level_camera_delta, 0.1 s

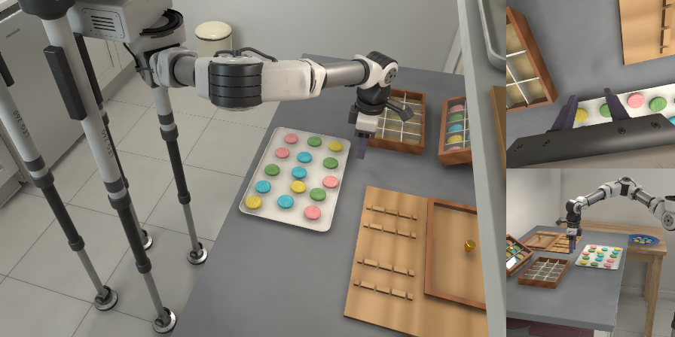R 267 696 798, 0 100 0, -31 0 -95, 49. Base. Camera 758, -1 69 72, 100 2 0

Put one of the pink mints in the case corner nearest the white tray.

R461502462500500501500
